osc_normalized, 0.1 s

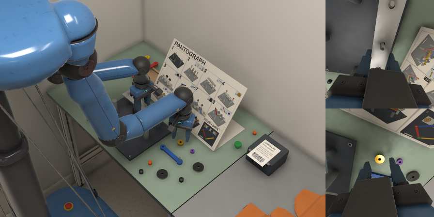R 479 -233 832, 0 0 -100, 49 -87 0, 46. L 463 -13 855, 0 0 -100, 100 0 0, 40. Base. Camera -341 -1011 2146, 47 51 -72, 74 -67 0

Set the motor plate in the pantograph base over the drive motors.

[0.000, 0.000, -0.048, 0.000, 0.000, 0.000, 0.02, 0.000, -0.001, -0.008, 0.000, 0.000, 0.000, 1.00, 0.000, 0.000, 0.000]
